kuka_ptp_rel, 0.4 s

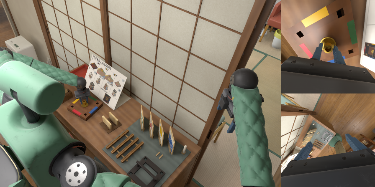R joints 111 74 -82 111 -74 113 -97, 618 -479 680, 0 0 -100, -67 -75 0, 110. L joints 63 78 -100 114 67 -59 105, 540 506 71, 0 0 -100, 89 -46 0, 35. Torso joints 849. Camera -52 -600 1392, 53 46 -71, 69 -73 4

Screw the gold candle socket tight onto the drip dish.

L: PTP_REL {A1 -3.10, A2 0.10, A3 3.47, A4 0.05, A5 -0.27, A6 -0.52, A7 35.12}
